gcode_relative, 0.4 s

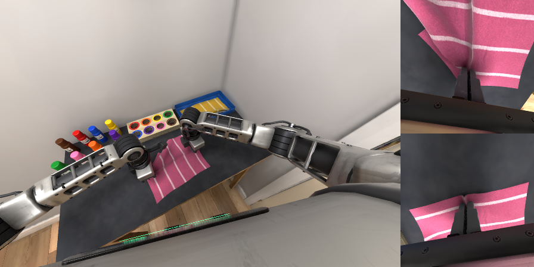R 401 -44 774, 0 0 -100, -93 -36 0, 2. L 326 139 781, 0 0 -100, -97 -25 0, 2. Base. Head -12 55. Camera 110 -15 1313, 56 -12 -82, -21 -98 0

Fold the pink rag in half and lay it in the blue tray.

T1 G91 G1 X-1.4 Y-0.6 Z35.5 A0.0 B0.0 C-0.5 S0.0
T2 G91 G1 X2.7 Y0.8 Z31.4 A-0.1 B0.0 C3.3 S5.0
